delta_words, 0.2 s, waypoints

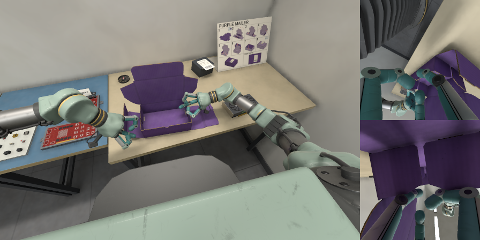R 9 539 454, -94 32 -13, -9 -59 -80, 10, tips 0 -1 147, 16 10 107, -17 9 108. L -195 498 266, 42 90 9, -88 39 25, 10, tips 0 0 147, 16 -10 108, -17 -10 108. Base. Head -13 55. Camera 628, 0 82 57, 100 0 0

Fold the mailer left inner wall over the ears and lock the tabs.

R down 7 tipaway 0 open 4t500496502i503499502m500500500 L left 73 up 16 away 11 tipaway 6 cw 10 tipright 4 open 1t500499500i500500500m500500501 B500500500 E501500
